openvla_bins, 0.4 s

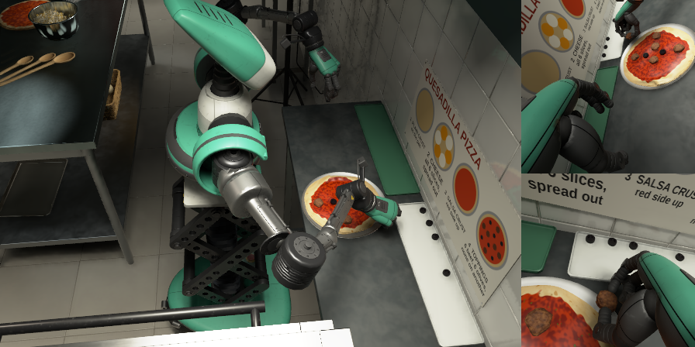R 363 125 1411, 8 39 92, 98 16 -16, 11, tips 17 27 106, 18 62 109, 7 43 69, -10 41 61, -22 40 56. L 196 -269 1513, 2 67 74, -66 -55 52, 62, tips 15 -8 124, 24 -85 125, 6 -86 125, -9 -40 66, -21 -39 59. Base. Camera 1162, -1 -68 -73

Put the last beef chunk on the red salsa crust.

85 84 170 127 86 83 19 128 128 128 128 128 128 128 128 128 128 128 128 128 128 128 128 128 128 128 128 128 164 128 128 128 128 128 128 128 128 128 128 128 128 128 128 128 128 128 128
